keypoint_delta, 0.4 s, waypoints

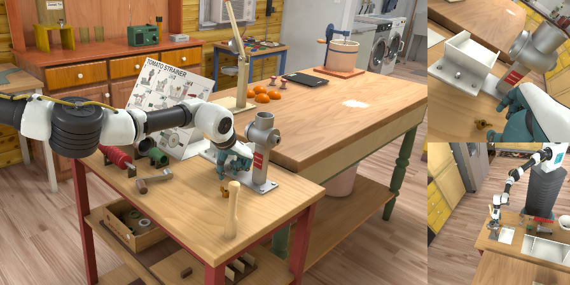R 66 538 923, -12 99 7, 78 5 63, 21, tips 15 22 124, 15 72 125, 6 43 75, -10 40 66, -21 39 60. Base. Camera 620, 2 43 90, 100 -4 0

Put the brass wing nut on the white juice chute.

R510535466482490557498487549t500500500i500500500m500500500r500500500l501500500 B500500500
